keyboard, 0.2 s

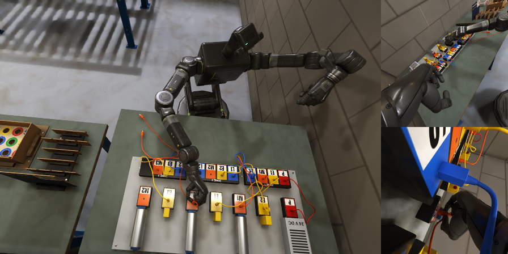R 78 868 78, -37 44 -82, 92 3 -40, 0, tips 13 36 106, 18 57 109, 7 45 63, -10 43 56, -22 42 51. L 549 638 507, -22 97 14, 56 0 83, 12, tips 17 -28 107, 18 -66 108, 6 -44 74, -10 -40 66, -22 -39 60. Base. Camera 1742, 7 88 47, 100 -8 0

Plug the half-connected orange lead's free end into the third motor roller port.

R> a2 f1 w1
